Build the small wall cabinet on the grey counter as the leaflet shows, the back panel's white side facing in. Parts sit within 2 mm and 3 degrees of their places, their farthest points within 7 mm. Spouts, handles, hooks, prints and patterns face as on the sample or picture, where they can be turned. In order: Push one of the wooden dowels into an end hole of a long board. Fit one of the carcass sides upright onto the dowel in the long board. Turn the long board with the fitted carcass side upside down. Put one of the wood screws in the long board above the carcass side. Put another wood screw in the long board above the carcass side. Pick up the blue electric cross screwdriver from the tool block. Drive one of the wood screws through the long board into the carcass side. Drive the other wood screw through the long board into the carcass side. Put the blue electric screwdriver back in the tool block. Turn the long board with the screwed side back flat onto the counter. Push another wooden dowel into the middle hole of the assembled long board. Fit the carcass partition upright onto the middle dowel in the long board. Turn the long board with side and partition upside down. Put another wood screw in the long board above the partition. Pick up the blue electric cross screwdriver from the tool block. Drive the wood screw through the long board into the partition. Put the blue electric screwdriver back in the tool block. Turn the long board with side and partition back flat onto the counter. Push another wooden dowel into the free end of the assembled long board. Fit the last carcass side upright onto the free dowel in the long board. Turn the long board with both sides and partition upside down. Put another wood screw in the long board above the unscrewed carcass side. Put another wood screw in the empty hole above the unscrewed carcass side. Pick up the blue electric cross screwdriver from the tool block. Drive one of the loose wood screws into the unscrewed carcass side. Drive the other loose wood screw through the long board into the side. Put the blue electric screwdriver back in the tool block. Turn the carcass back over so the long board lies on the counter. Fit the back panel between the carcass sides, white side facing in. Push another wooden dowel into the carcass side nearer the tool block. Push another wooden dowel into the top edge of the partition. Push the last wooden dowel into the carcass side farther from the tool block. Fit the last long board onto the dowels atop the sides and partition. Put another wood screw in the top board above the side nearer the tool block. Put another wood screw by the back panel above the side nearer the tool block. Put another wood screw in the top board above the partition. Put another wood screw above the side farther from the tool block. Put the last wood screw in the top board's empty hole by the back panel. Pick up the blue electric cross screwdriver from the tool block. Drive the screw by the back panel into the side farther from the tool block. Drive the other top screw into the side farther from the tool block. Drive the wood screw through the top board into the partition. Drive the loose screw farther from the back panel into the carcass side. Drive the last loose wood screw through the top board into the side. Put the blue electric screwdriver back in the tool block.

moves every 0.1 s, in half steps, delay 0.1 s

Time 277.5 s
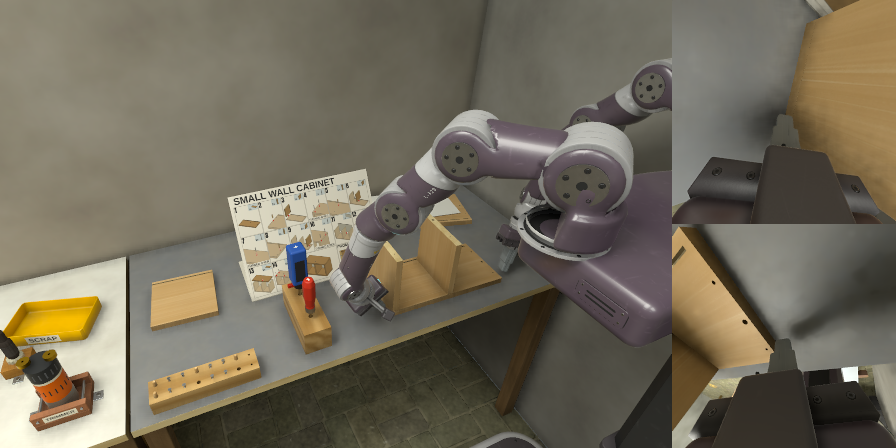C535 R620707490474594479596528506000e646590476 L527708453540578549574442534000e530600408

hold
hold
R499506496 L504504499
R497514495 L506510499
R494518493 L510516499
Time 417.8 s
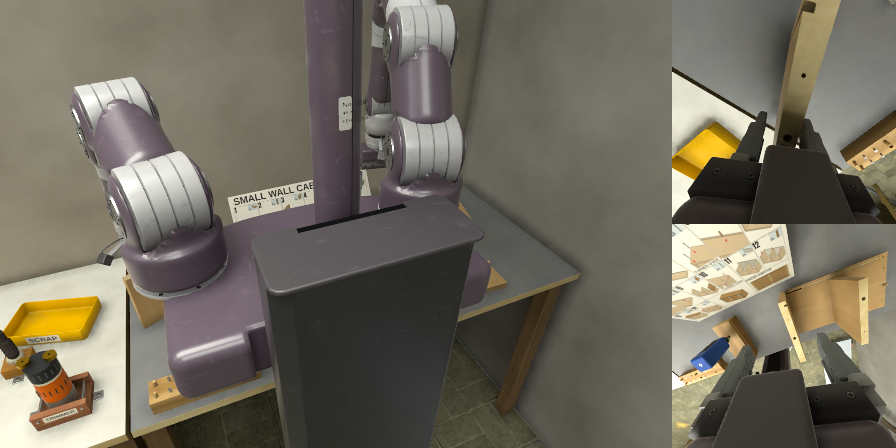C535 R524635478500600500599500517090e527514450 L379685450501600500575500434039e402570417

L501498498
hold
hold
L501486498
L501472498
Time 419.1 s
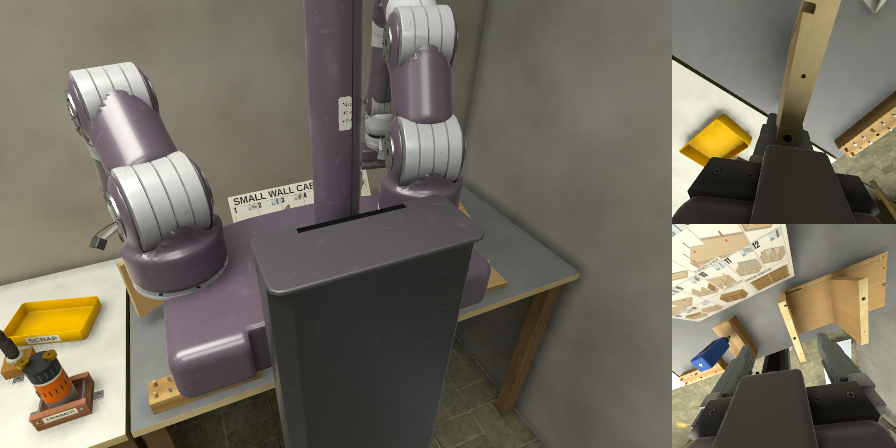C535 R524635478500600500599500517090e527514450 L379674450501600500575499434022e402559417

hold
L501496498
hold
hold
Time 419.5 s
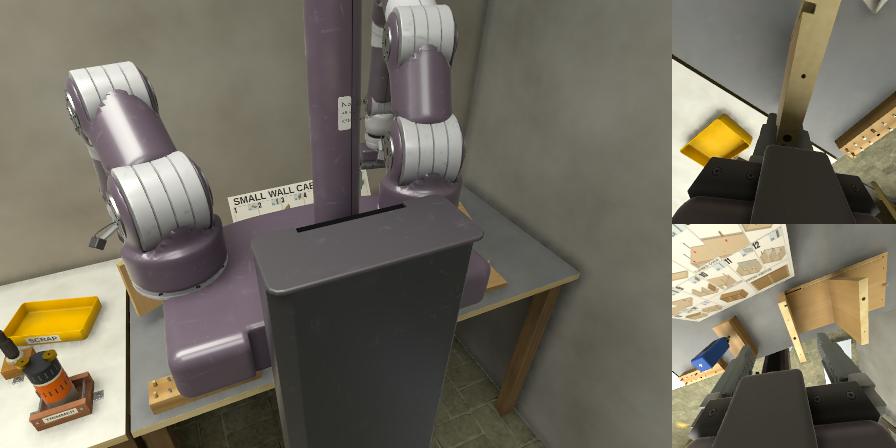C535 R524635478500600500599500517090e527514450 L379673450501600500575500434022e402559416

L511486495502494500500
L522476488502486500500
L535462483500474500500
L548450480500464498500
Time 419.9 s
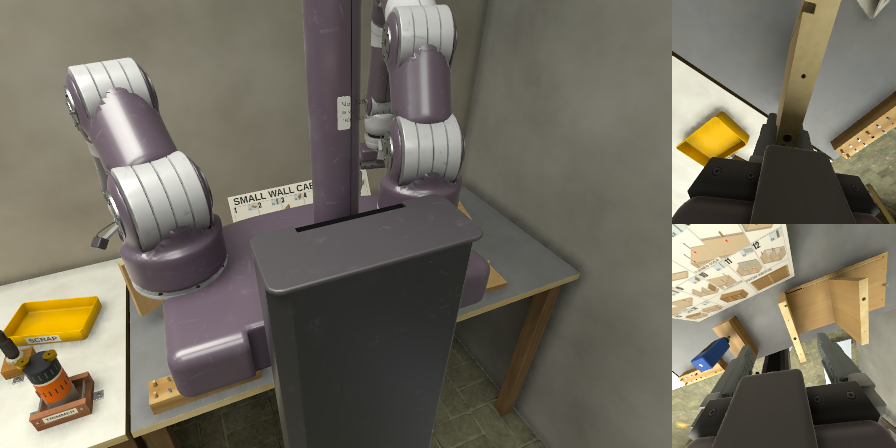C535 R523635478500600500599500517090e527514450 L381671449500600501578500438022e403556416

L561438479500458498500
L570432482500452498500
L571430488500450498500
L573428494500450498500
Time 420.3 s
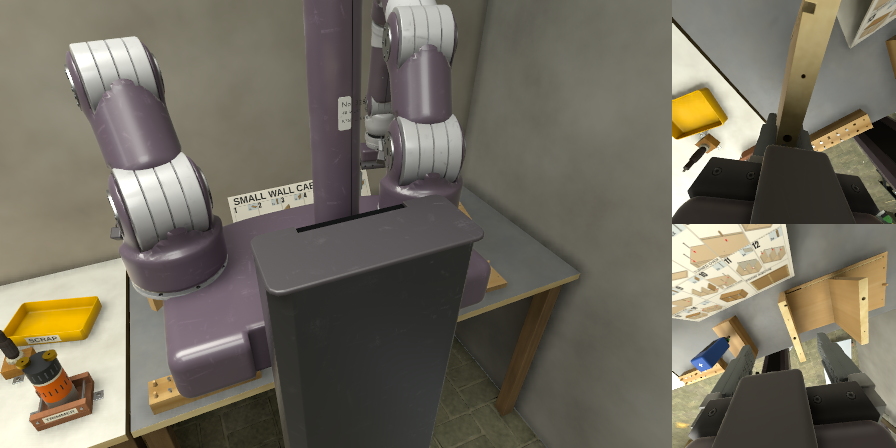C535 R524635478500600500599500517090e527514450 L393660445500600501594500465022e411542414

L571428496500452498500
L573426496500450498500
L573426496500450498500
L572426498500454498500
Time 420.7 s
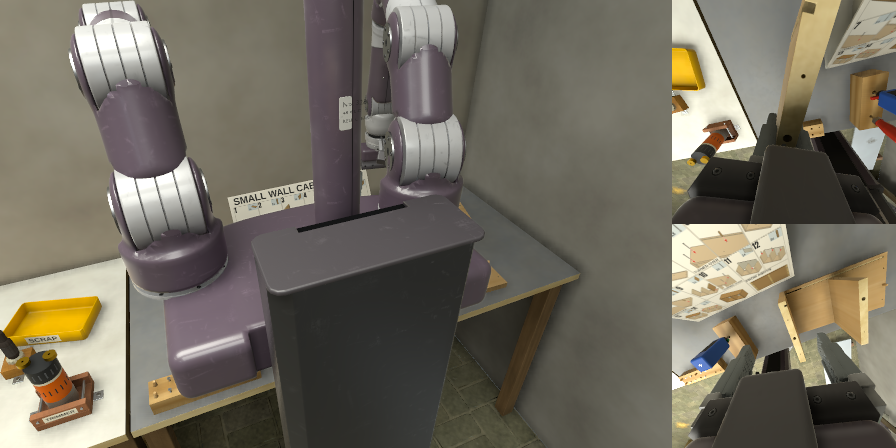C535 R524635478500600500599500517090e526514450 L408644444500600501600500502022e423527410

L572428498500464498500
L572428500500474500500
L576432508500486500500
L578436513501494498500
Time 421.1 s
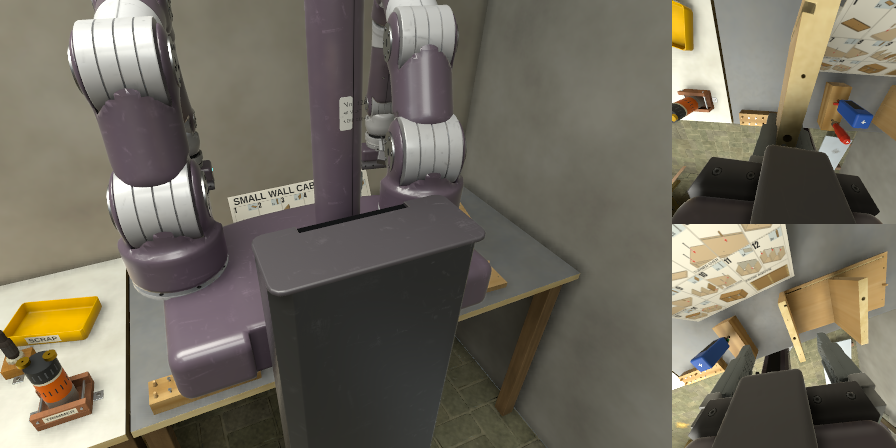C535 R524635478500600500599500517090e526514450 L423629444499600500596501529022e434516403

L577442520
L578446524
L574450525
L563458521
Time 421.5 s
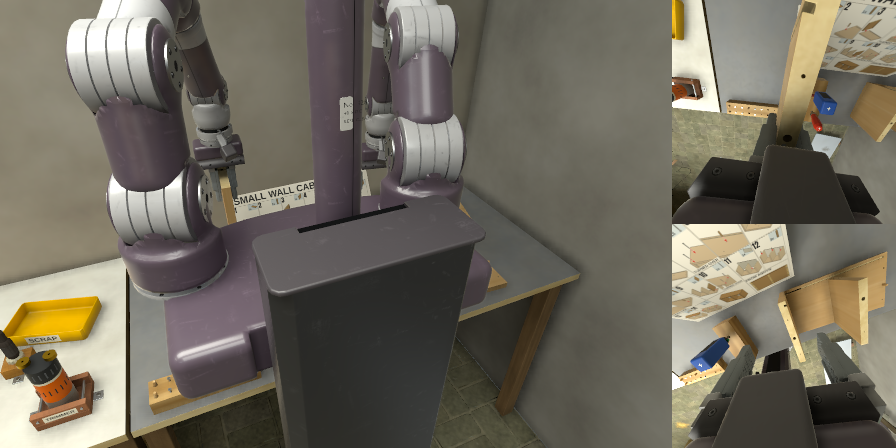C535 R524635478500600500599500517090e526514450 L441617448500600500595500532022e443509399

L546468517
L530478511
L515488502
hold
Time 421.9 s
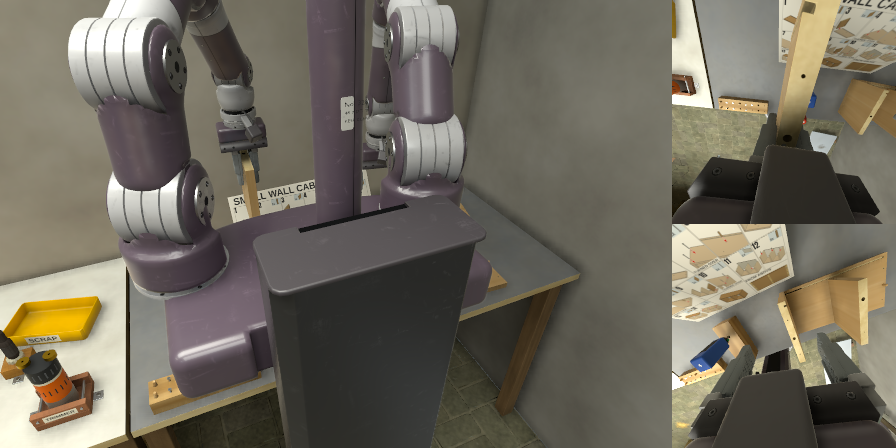C535 R524635478500600500599500517090e526514450 L451611451500600500595500532022e447508399

L500496498
hold
L500496498500500502500
B499497500
B498490500
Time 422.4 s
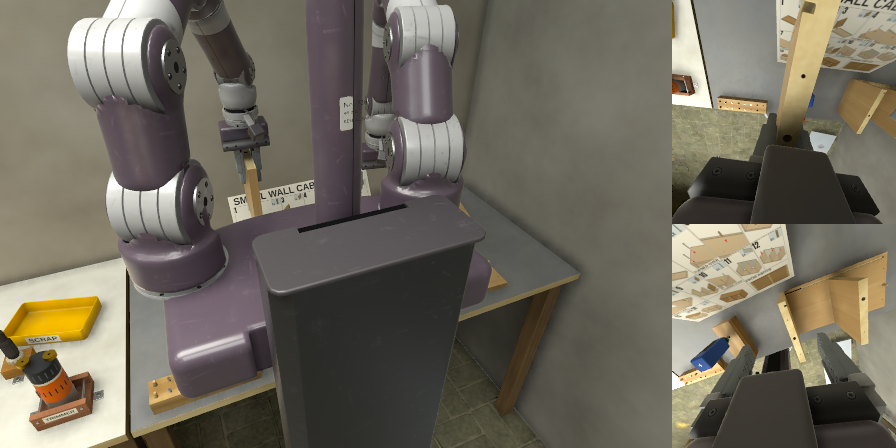C535 R524635478500600500599500517090e526514450 L452611452500600500595500532022e447508399

B496482500
B495475500
B493468500
B492462500
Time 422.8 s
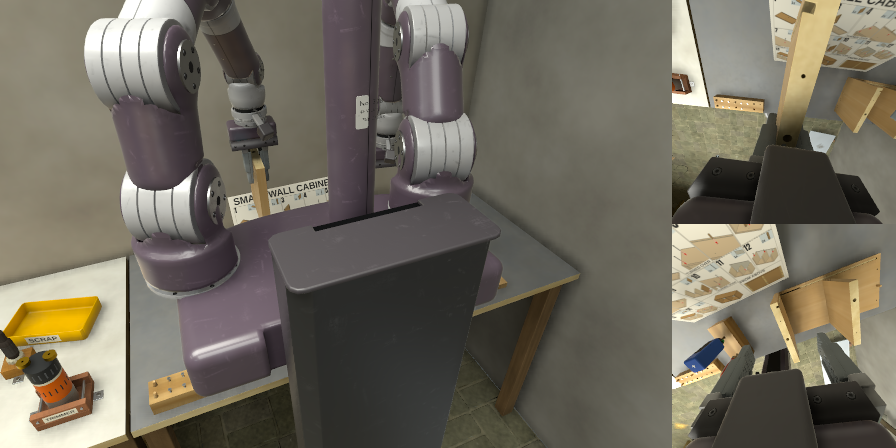C535 R530634479501600500599499517090e533514451 L458611452500600500595500532022e455508400

B491456500
B490450500
B489445499
B488442499
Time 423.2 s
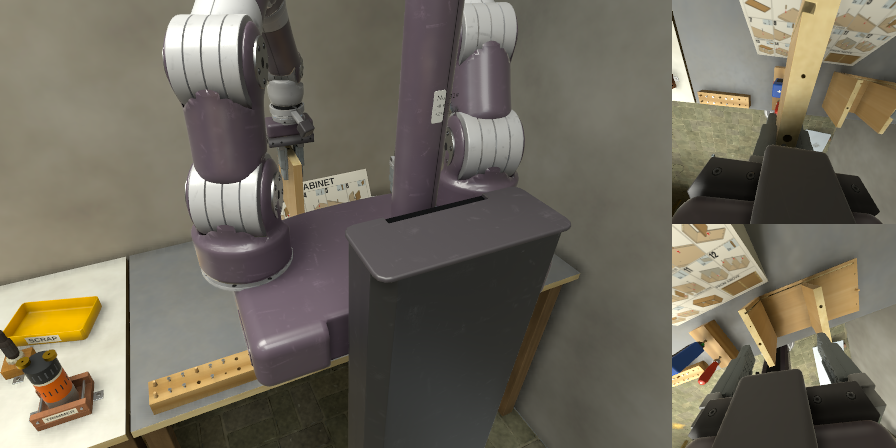C535 R549635483501600500599499517090e552514455 L477611456500600500595500532022e474508403

B487437500
B486436500
B486433500
B486434500
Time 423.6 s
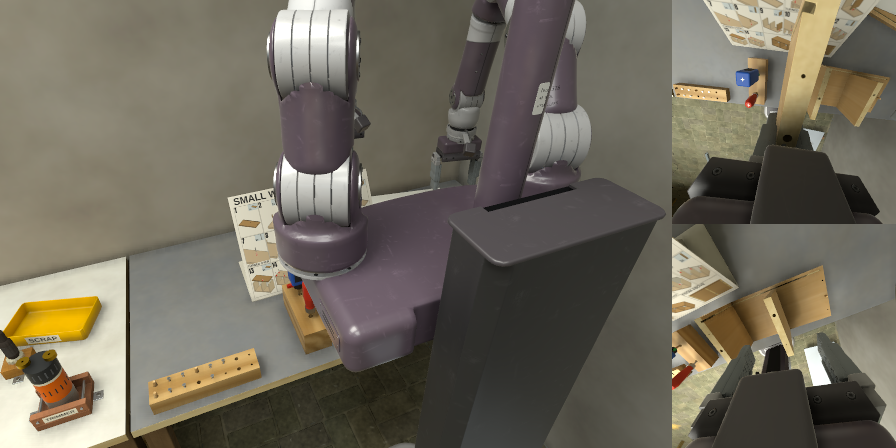C535 R577635488500600500599500517090e580514460 L505611461500600500595500532022e501508408

B486433499
B486433499
B486435500
B487437500
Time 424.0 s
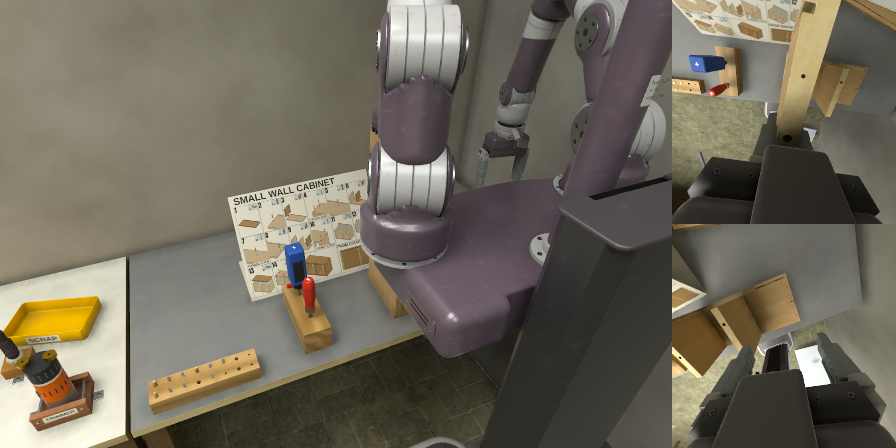C535 R607635493500600500599500517090e609514465 L535611466500600500595500531022e530508413

B488440500
B488442500
B489448499
B490451499
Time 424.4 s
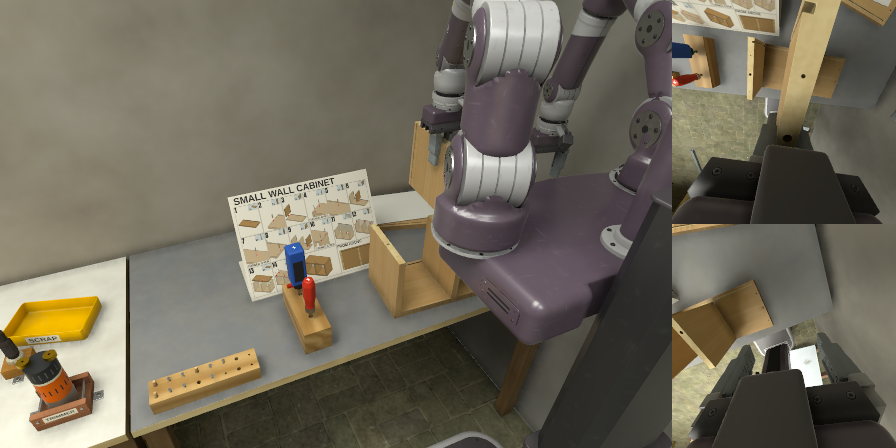C535 R634635498500600500599500517090e636514469 L562611471500600500595500531022e557508418

B491457500
B492464500
B494471500
B495477500
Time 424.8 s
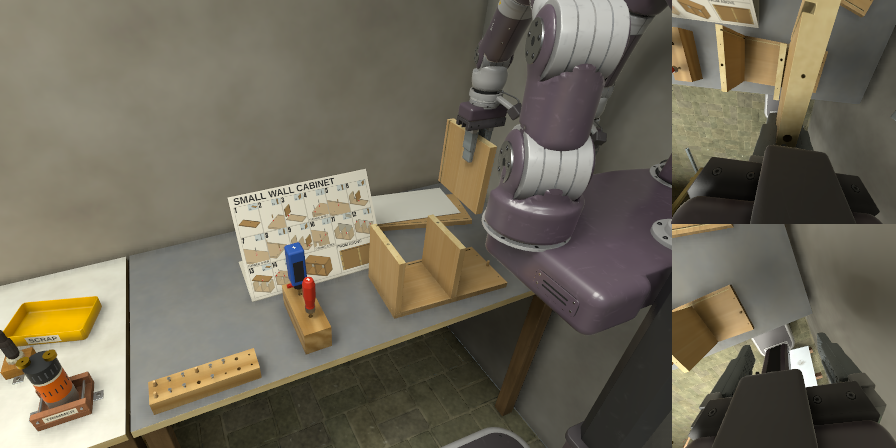C535 R653635501500600500599500517090e655514472 L582611474499600500595501531022e576508421

B497485500
B498492500
hold
hold
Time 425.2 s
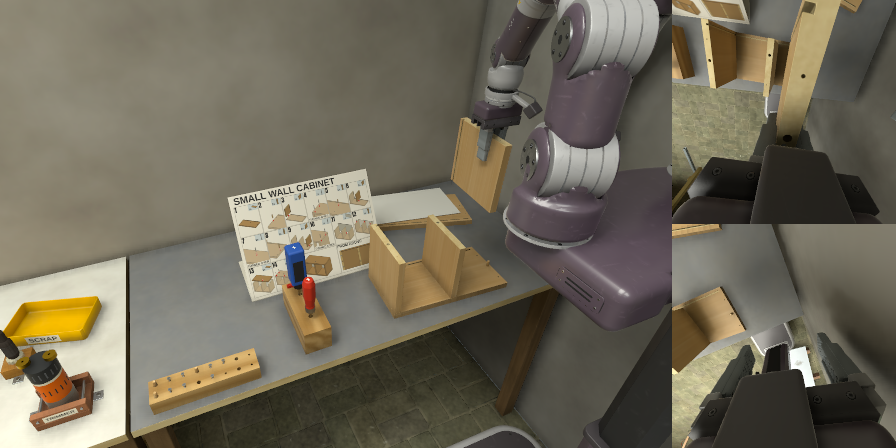C535 R661635502500600500599500517090e662514474 L589611476500600500595500531022e583508423

hold
hold
hold
L506508499
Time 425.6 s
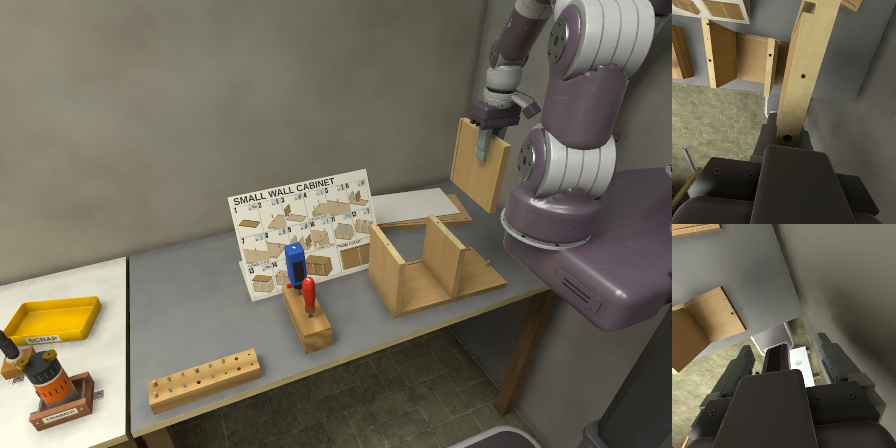C535 R660635502500600500599500517090e663514474 L588611475500600500595500531022e584508423

L508522500
L516542504
L522560507
L527576508
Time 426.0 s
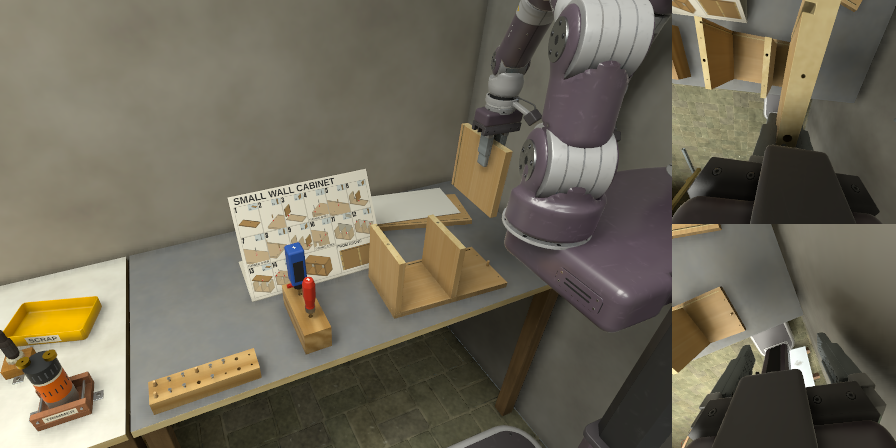C535 R660635502500600500599500517090e663514474 L590616476500600500595500531022e585511426

L529584509502498500500
L532588511
L533590510
L532588511
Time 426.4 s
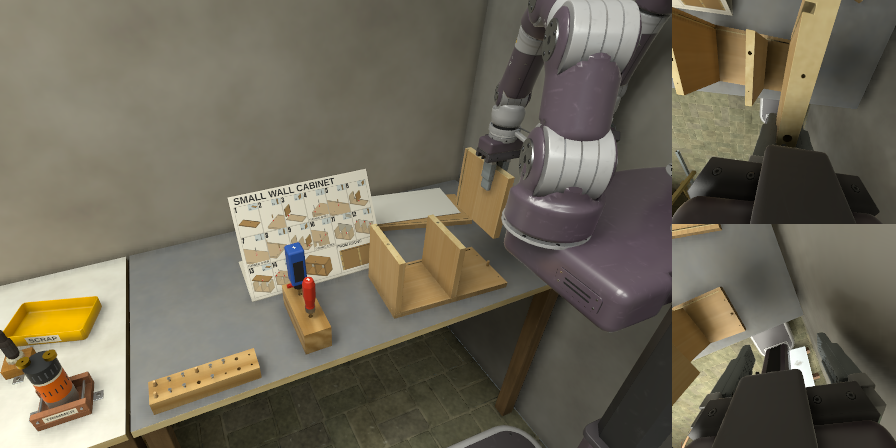C535 R660635502500600500599500517090e663514474 L597635479499600499595501532022e589522436

L531588509
L531588509502498500500
L532588511
L527576510
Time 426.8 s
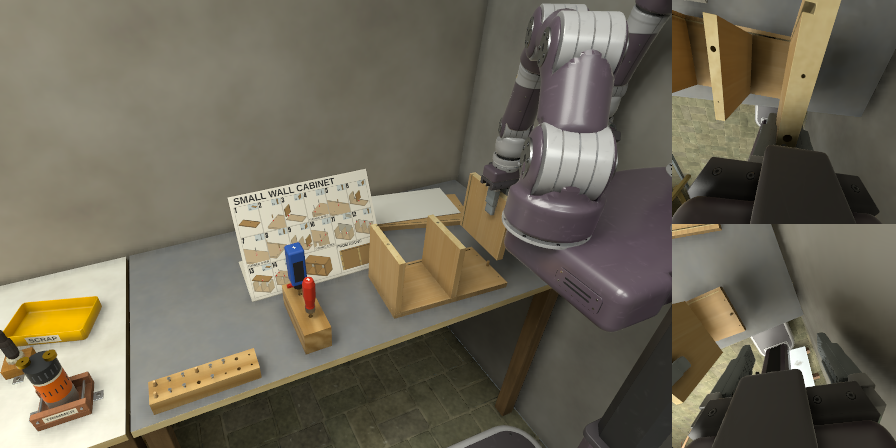C535 R660635502500600500599500517090e663514474 L604655481499600499594501533022e595538445

L522562507
L515542502
L508524500
L502508500
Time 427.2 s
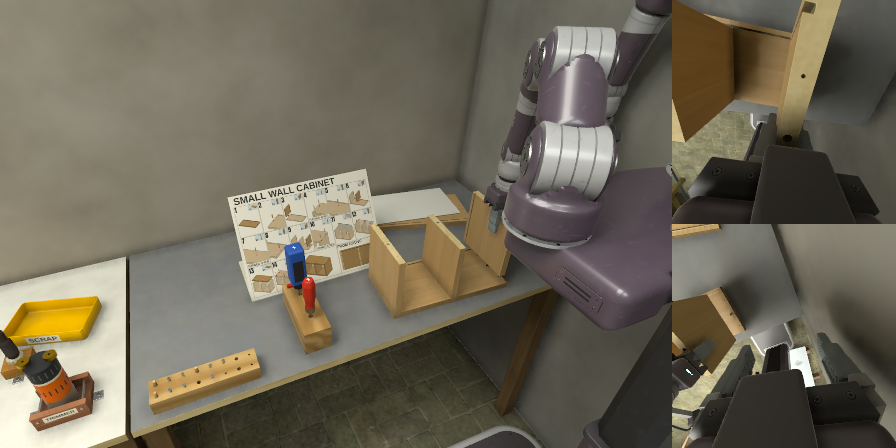C535 R660635502500600500599500517090e663514474 L609670483499600499594501533022e599552449

hold
L500496498
hold
hold
hold
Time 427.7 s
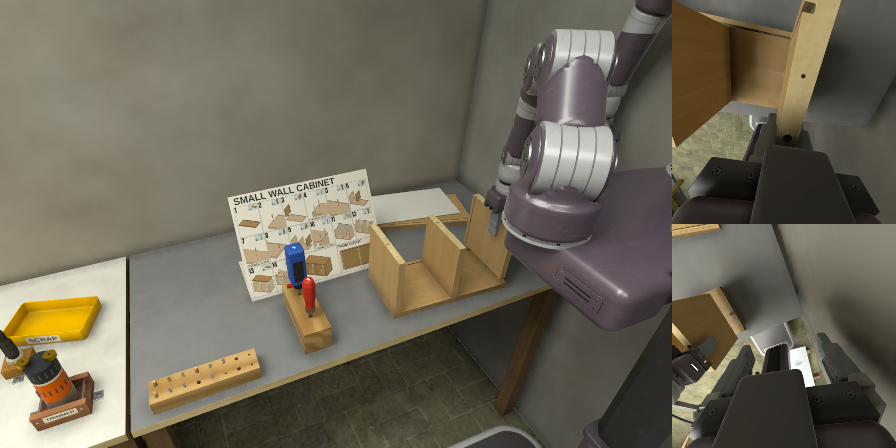C535 R660635502500600500599500517090e663514474 L609671483500600500594500533022e599553450

L510498508
L521500517
L523506517502498500500
L518512514
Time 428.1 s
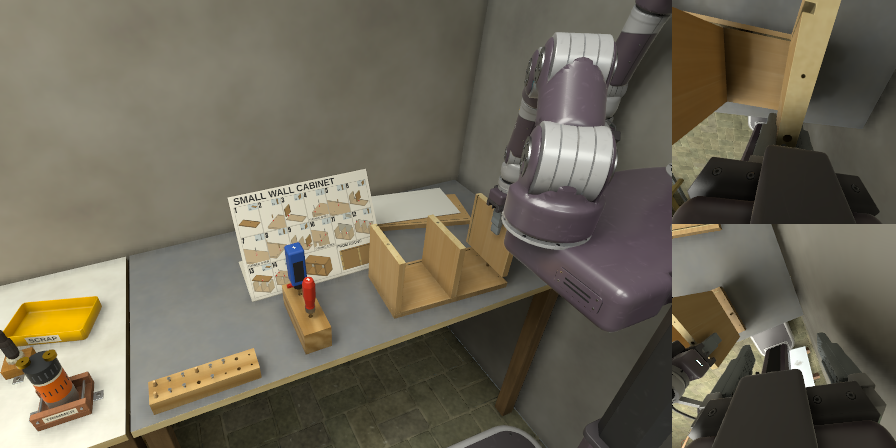C535 R660635502500600500599500517090e663514474 L612672486500600500594501533022e601555450

L510514506
L502514501
L497512497
L498508499
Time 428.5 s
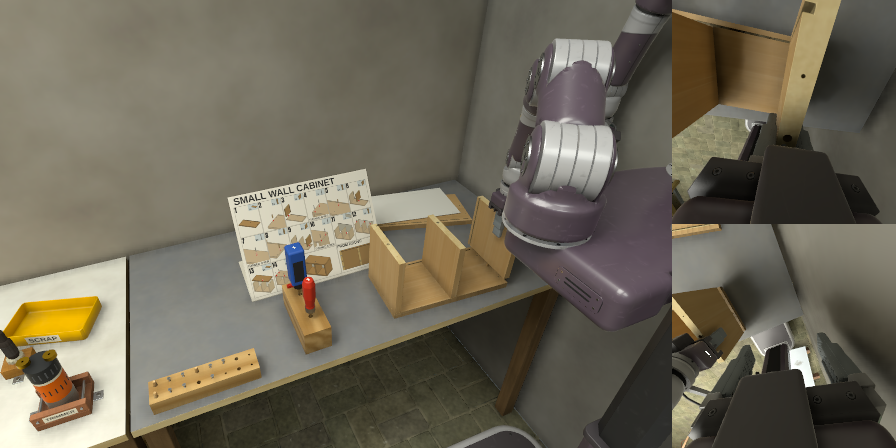C535 R660635502500600500599500517090e663514474 L614676487500600500594500534022e602559451

L500502498
L500502498
hold
hold
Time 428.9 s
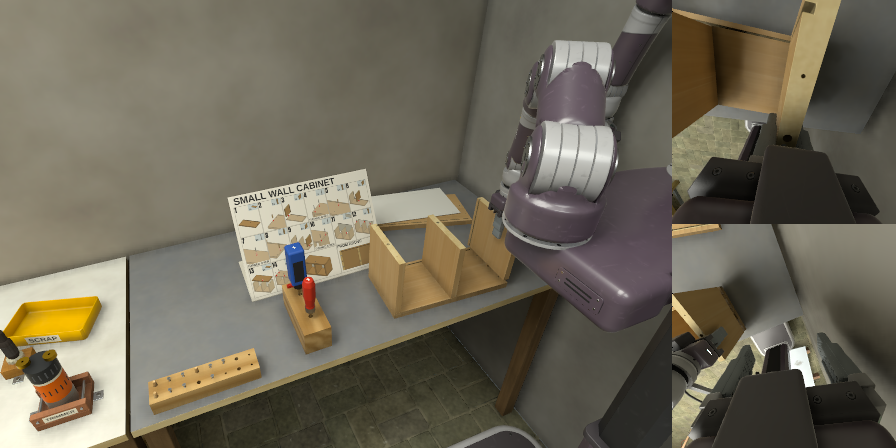C535 R660635502500600500599500517090e663514474 L614677487500600500594500534022e602561451

L498510499
L500518498
L500524498
L498530499
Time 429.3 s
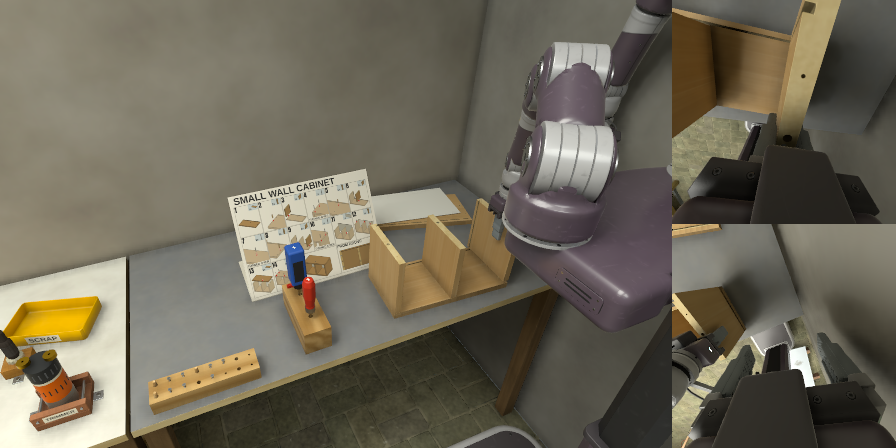C535 R660635502500600500599500517090e663514474 L614678487500600500594500534022e602562452

L498534499
L498536499
L498530499
L498524499
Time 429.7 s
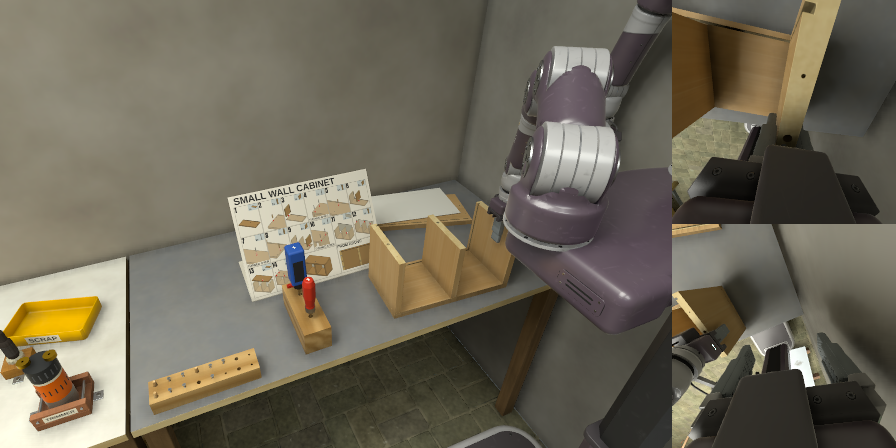C535 R660634501500600501599500517090e663514474 L614680488500600500594500534022e602565452

L498512499
L498500499
L500498498
hold
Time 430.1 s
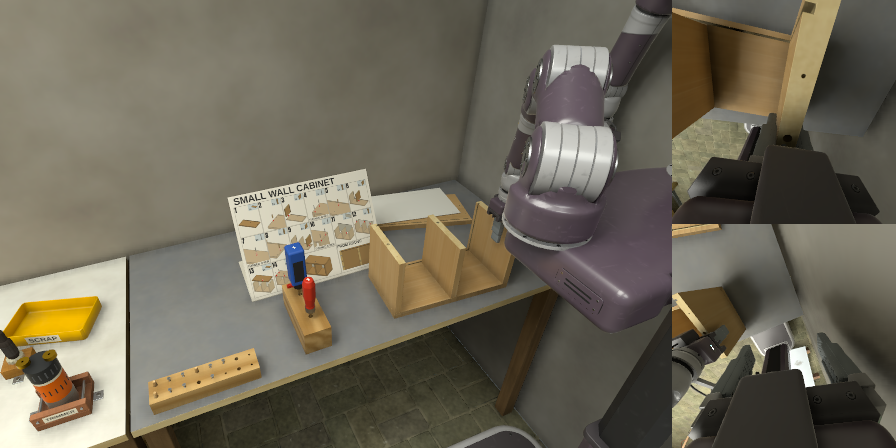C535 R660635502500600500599500517090e663515474 L614680488500600500594500534022e602564452

hold
L499500496500500500526
hold
hold
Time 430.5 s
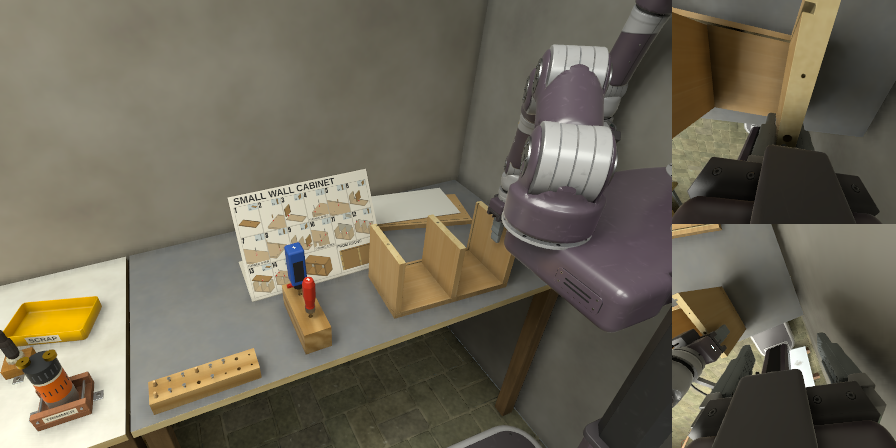C535 R660635502500600500599500517090e663514474 L614680488500600500594500534040e602564452

hold
hold
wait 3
L498498499
hold
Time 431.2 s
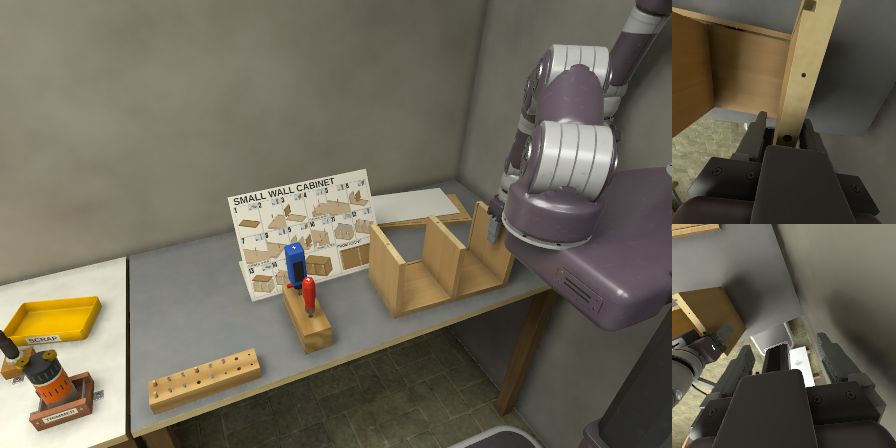C535 R660635502500600500599500517090e663514474 L614681487500600500594500534048e602564452

hold
hold
R495498495500500500460 L499490496
R490498494500500500460 L499478496
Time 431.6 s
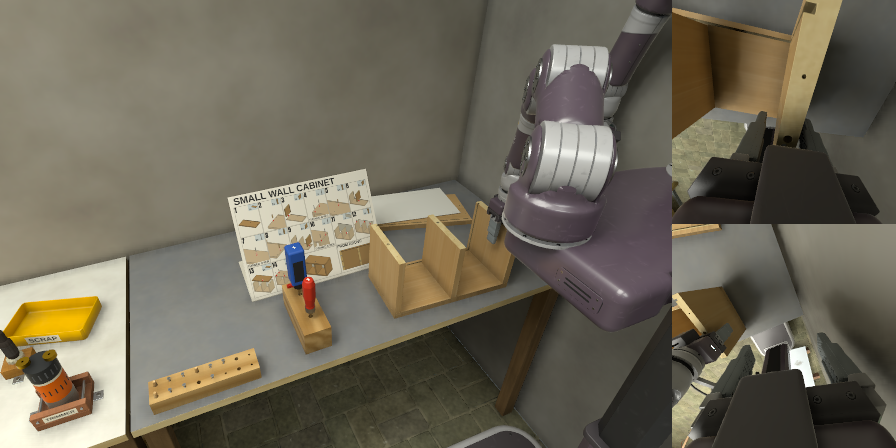C535 R660635502500600500599500517090e663514474 L614680488500600500594500534048e602564452

R490498492500500500460 L500462498
R490500492500500500460 L497450497
R494500493500500500460 L492440492
R497498497500500500480 L482438486
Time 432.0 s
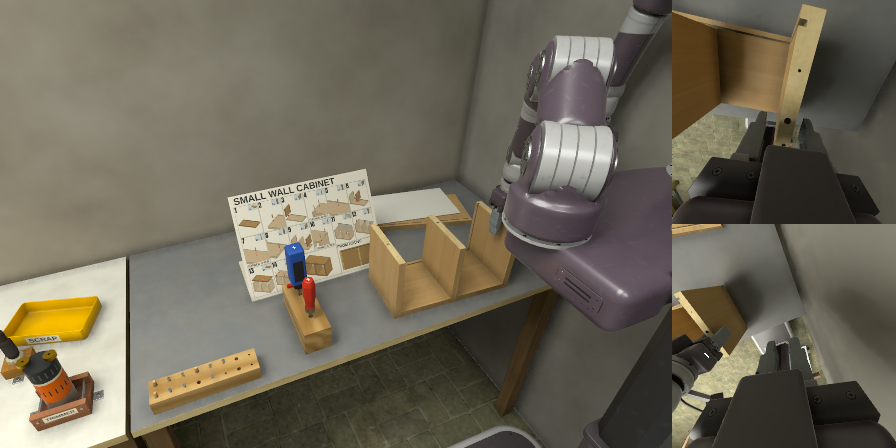C535 R658635501500600500599500517010e662514473 L614672487500600501594500534048e602557451

L460446481
L436456475
L412470469498500499500
L394480465499500496500
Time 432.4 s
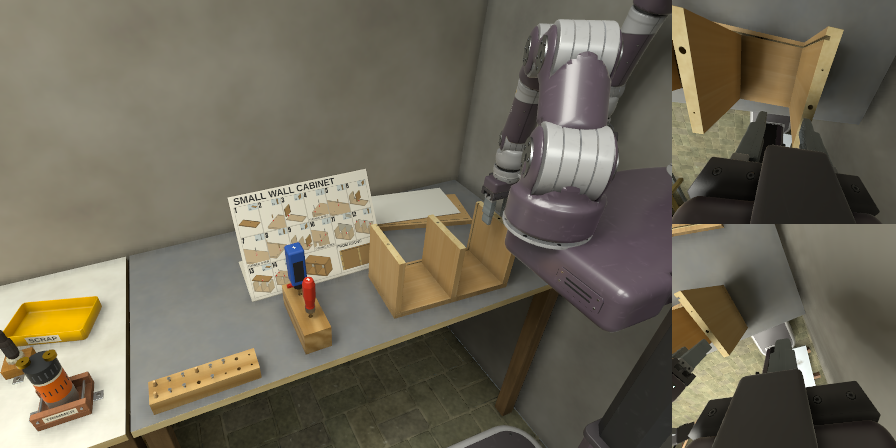C535 R658635501500600500599500517000e661514474 L604661483500600501594500534048e596545448

L384484463500496492500
L384486463500494485500
L385490461499494482500
Re500500502 L388492456498492478500e400502463
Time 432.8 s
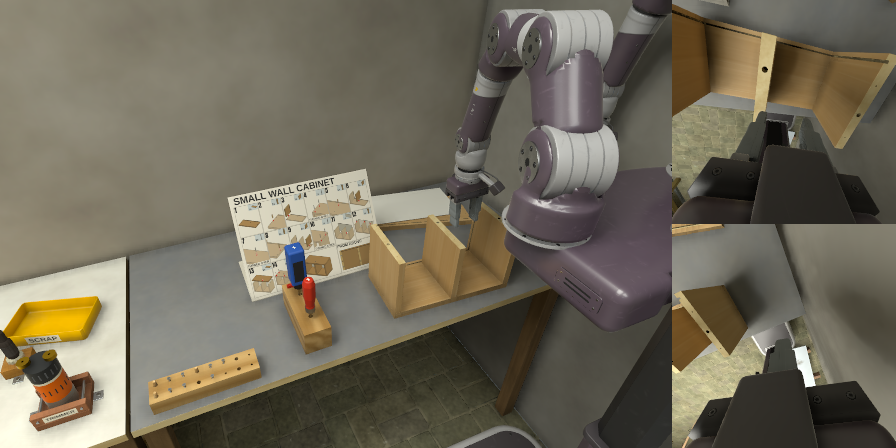C535 R658635501500600500599500517000e661514474 L579658477509600501593491537048e578538445

L391492453500490475500
L393494451500490475500
L403498452500492477500
L419498457499494482500
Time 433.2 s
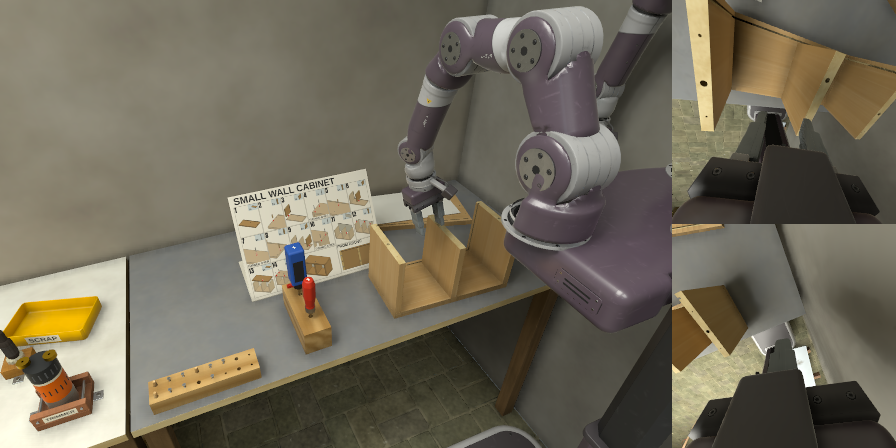C535 R658635501500600500599500517000e662514474 L556656468528596502587474542048e557539437

L440498468499496486500
L462500479498496492500
L483500488499498496500
hold
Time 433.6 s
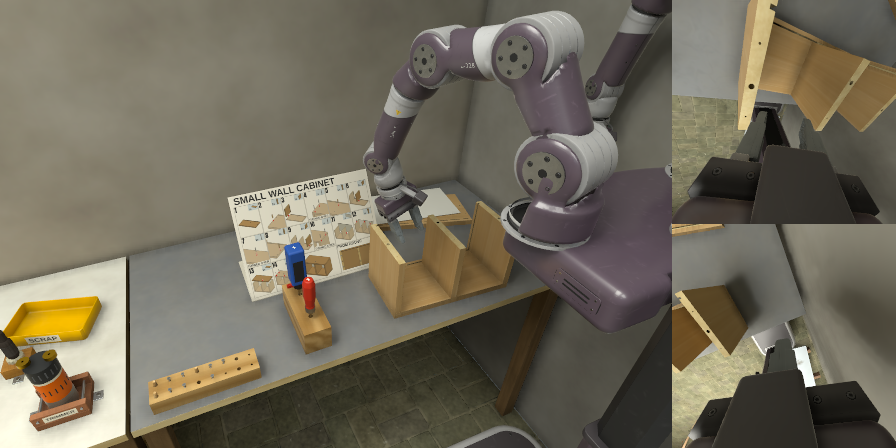C535 R658635501500600500599500517000e662514474 L544656462537593503582466545048e544542432

hold
hold
hold
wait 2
L502498500
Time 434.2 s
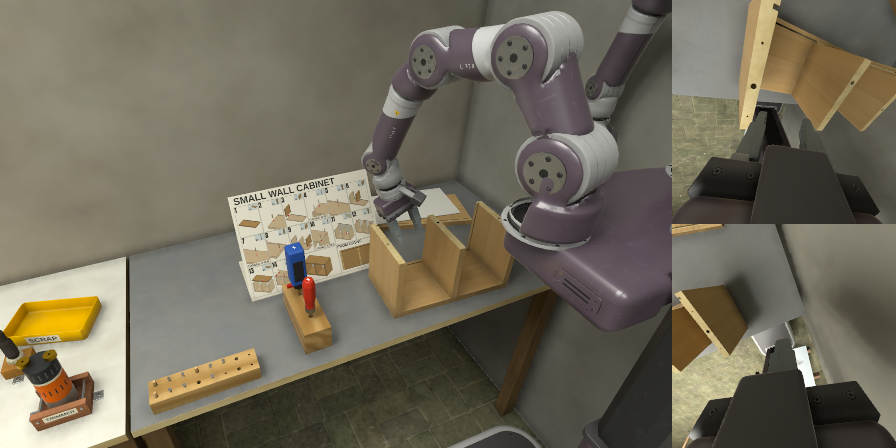C535 R658635501500600500599500517000e661514474 L544656462537593503582466545048e543542432

hold
hold
hold
B499504500
B495516500
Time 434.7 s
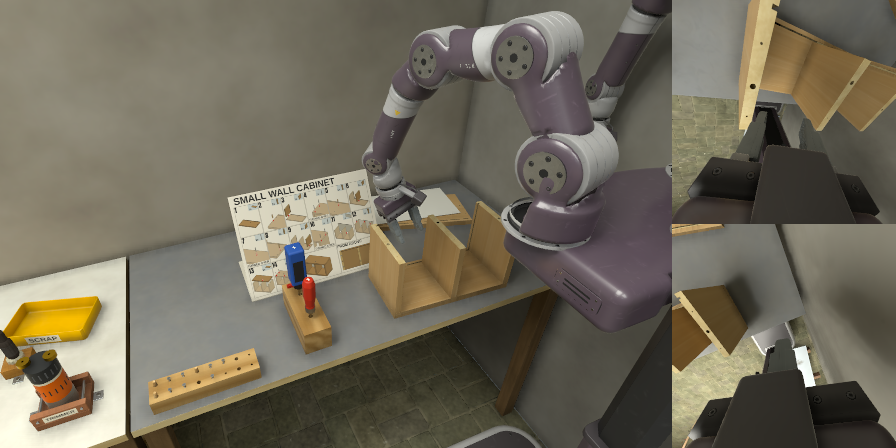C535 R658635501500600500599500517000e661514474 L544656462537593503582466545048e544542432

B490531500
B487542500
B487544500
B488538500
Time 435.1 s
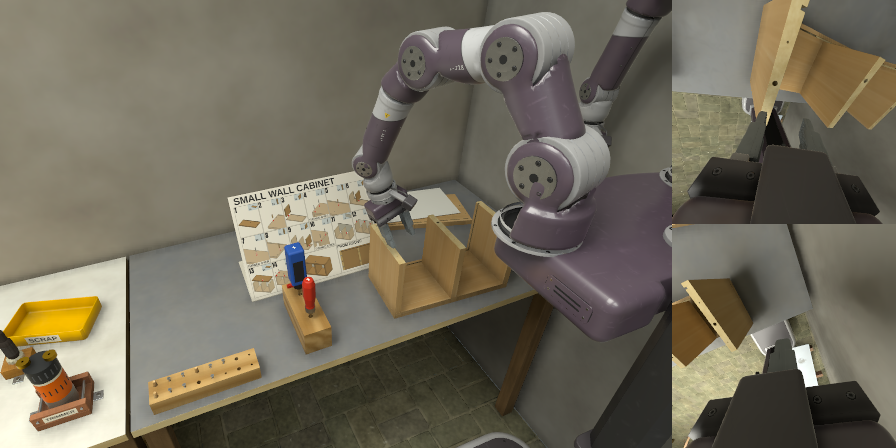C535 R650635494500600499599500516000e652514466 L536656455537593502583466545048e534542424

B492526500
hold
hold
hold
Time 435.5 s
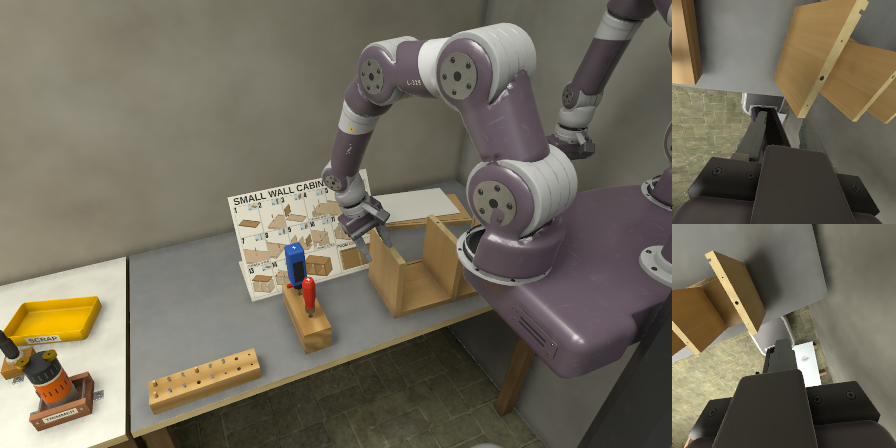C535 R637634484501600500599499517000e643515459 L524656445538592503582465545048e525542417

hold
hold
hold
hold
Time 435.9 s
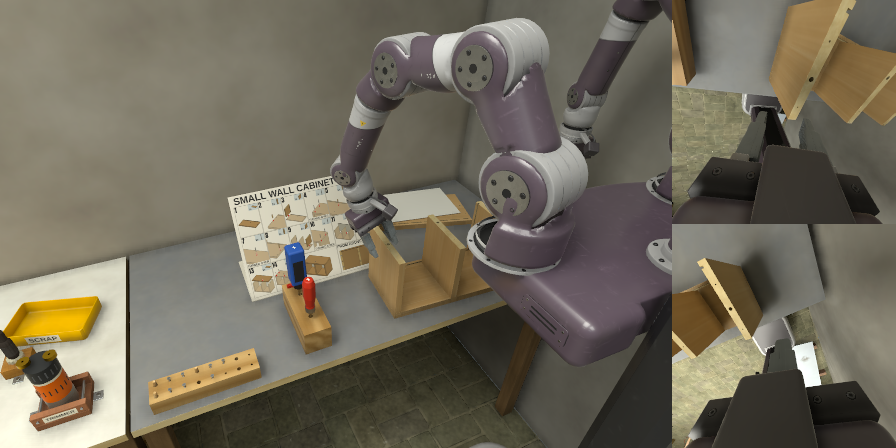C535 R640635487500600500599500517000e643514459 L527656448537593503582466545048e525542417

hold
hold
hold
R497512497497500505500 L501498498500500500460
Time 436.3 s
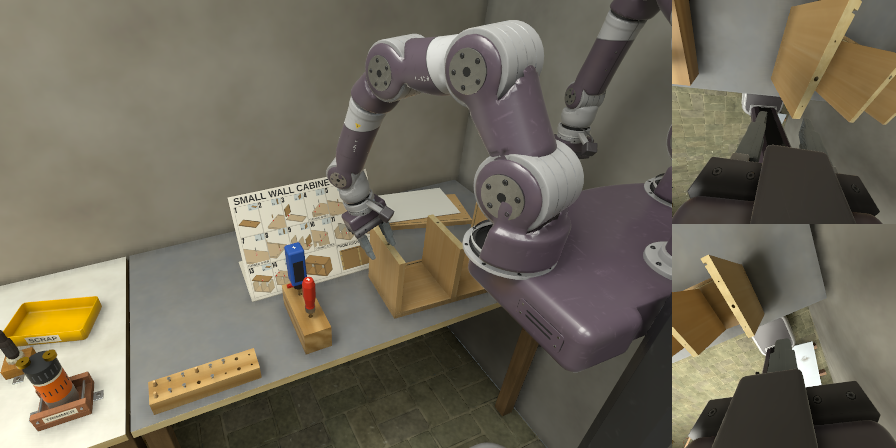C535 R639635486500600500599500517000e643514459 L526656447537593503582466545048e525543417

R485528491493498512500 L499498494500498500460
R476550487485498520500 L499500494500498500470
R470566487480498528500 L501500496
R467572490479498532500
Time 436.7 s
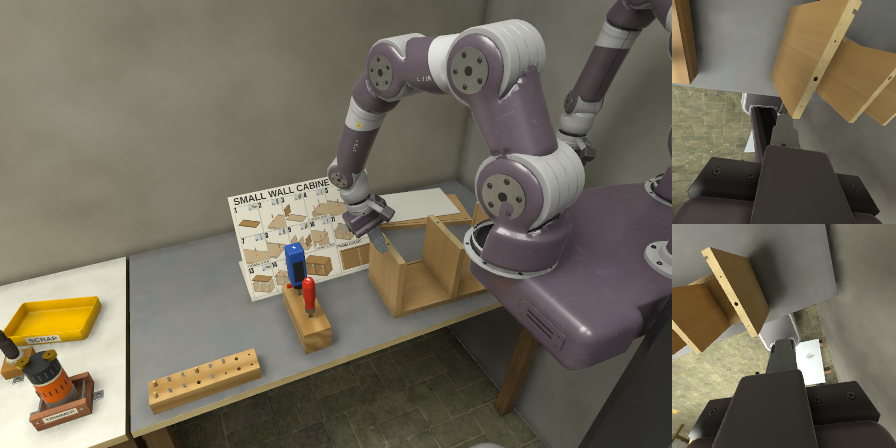C535 R636641485492599493598509517000e644520464 L525656447537593503582466546000e525542417

R469566491481498532500
R479546491487498524500 L501498498
R488524493495498514500
R495510495498500507500
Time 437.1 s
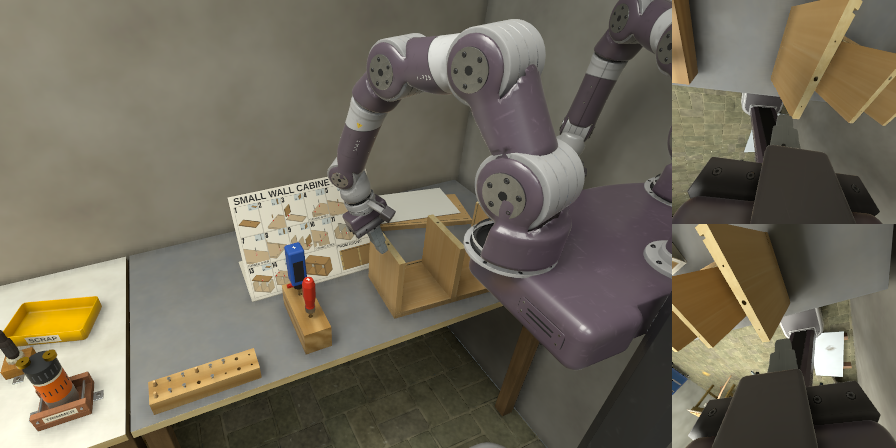C535 R630655484472594480593532516000e647536472 L526656447537593503582466546000e525542417

hold
hold
hold
hold
R500508498 L501510498
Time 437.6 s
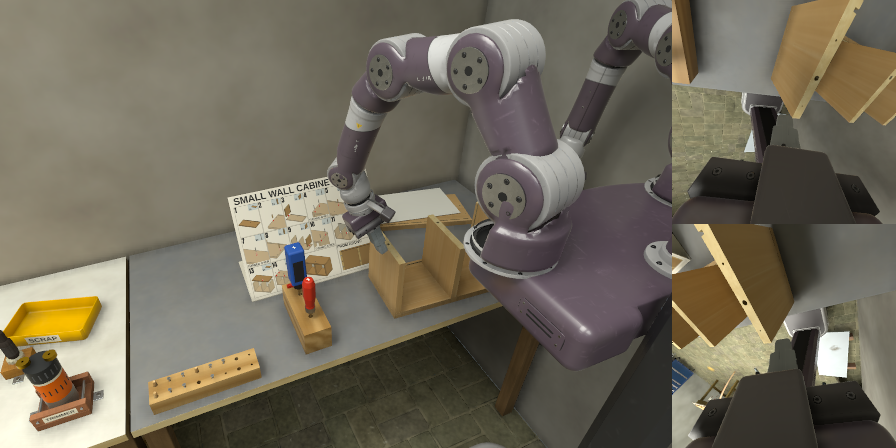C535 R629656484469593479592535516000e648538473 L526656446537593503582466546000e525542417

R497522497499502502500 L502522500500498498500
R495540497497504503500 L502540501501496496500
R492554500497506505500 L504556501500496494500
R491566498495506505500 L507568502500494492500
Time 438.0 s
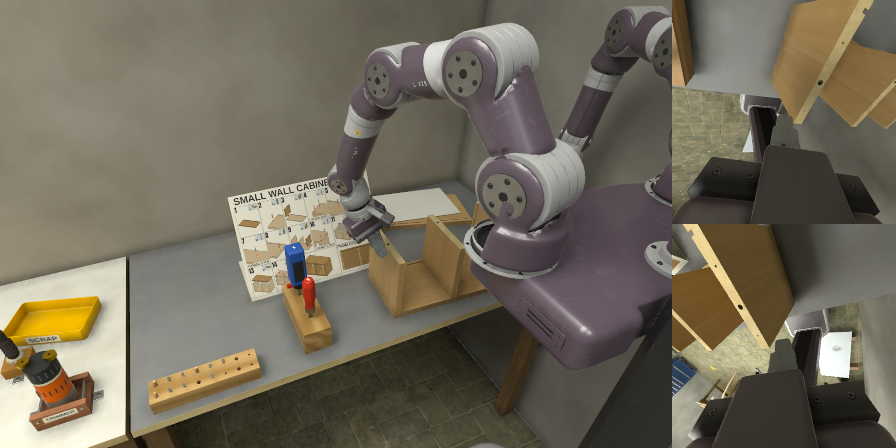C535 R629661484468592478592536514000e648543475 L526661447539592503581464547000e523547418

R491572498496506507500 L505574503502494491500
R491574498496506507500 L505576503502494493500
R492572500496508507500 L505576503502492493500
R492572500496508507500 L505576503502492491500
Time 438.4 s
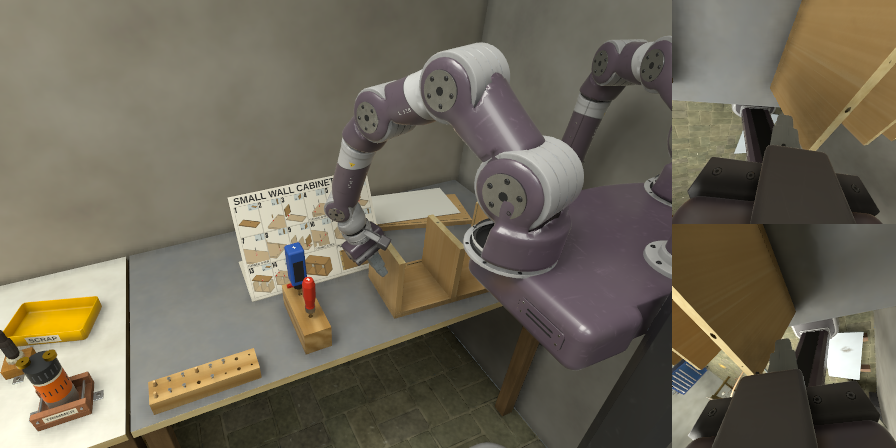C535 R626677484462589475591541509000e649560478 L527677448545589505576459550000e520563420

R491572498498506507500 L505576503500494492500
R489572499498506507500 L505576503500494494500
R490570501497508505500 L505572503502492493500
R492564500497508505500 L505566503502494493500
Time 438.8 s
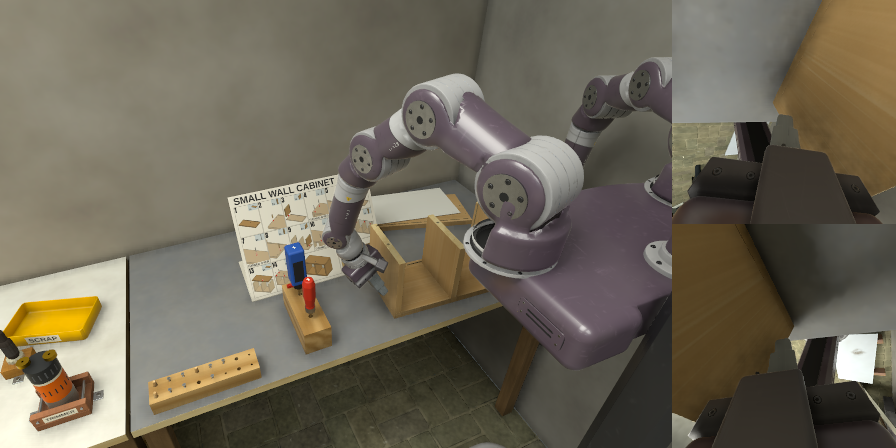C535 R624693484456586474589546503000e650578479 L528694449550586507571455554000e518582421

R494554500497506505500 L503556503501494496500
R496536499499504504500 L502538501501496498500
R498520499 L502522500
L500508498502498500500
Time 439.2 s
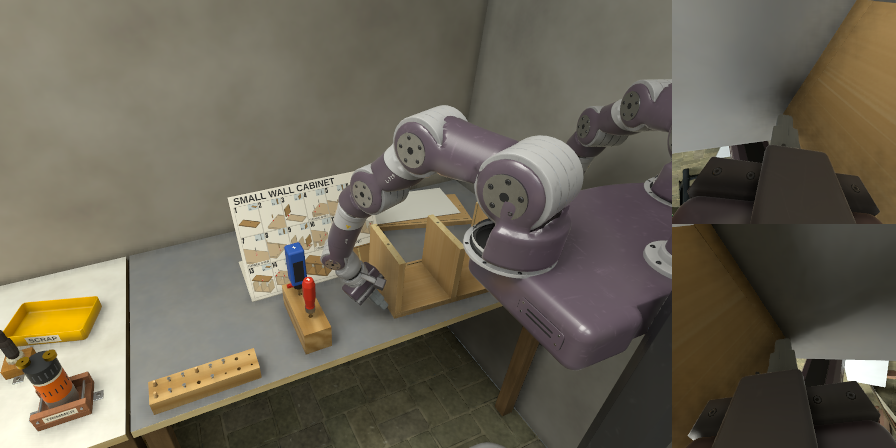C535 R623705484452584473587549498000e651593476 L529707450554584509567451556000e519597419

R500502498500502500500
hold
R502498500500500500500
hold
